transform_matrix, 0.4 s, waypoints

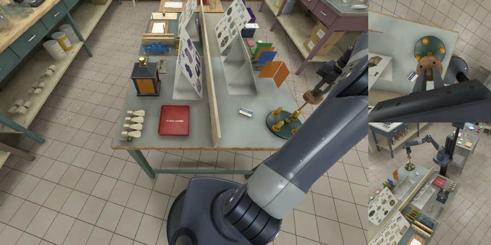R 571 -292 1120, 0 1 -100, -76 -65 -1, 18. Base. Camera 10 167 1590, 53 11 -84, 21 -98 0
matrix: 0.652 -0.758 0.002 0.571 -0.758 -0.652 0.011 -0.292 -0.007 -0.009 -1.000 1.120; gripper: 0.018
base: 0.000 0.000 0.000

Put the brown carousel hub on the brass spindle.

matrix: 0.646 -0.763 0.009 0.570 -0.763 -0.646 0.009 -0.292 0.000 -0.013 -1.000 1.111; gripper: 0.000
base: 0.000 -0.001 0.000
